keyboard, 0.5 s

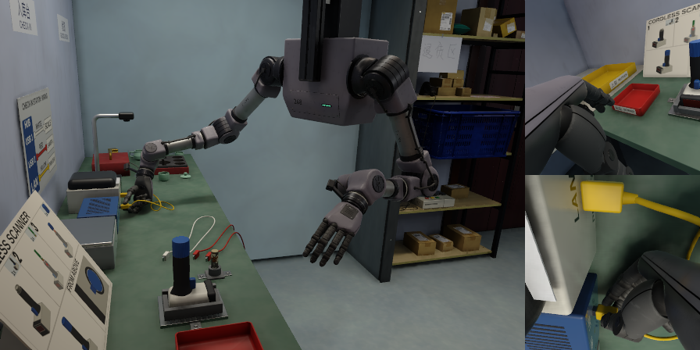R -477 526 1409, -26 15 -96, 18 98 10, 7, tips 13 35 124, 21 57 126, 5 58 125, -12 43 56, -28 40 50. L 142 430 882, -45 88 -13, 34 30 89, 96, tips 15 12 123, 26 -105 124, 5 -106 125, -16 -106 122, -40 -102 103. Base. Camera 569, 1 27 96, 100 -3 0

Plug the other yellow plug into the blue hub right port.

R> a11 r3 s7 i1 x7
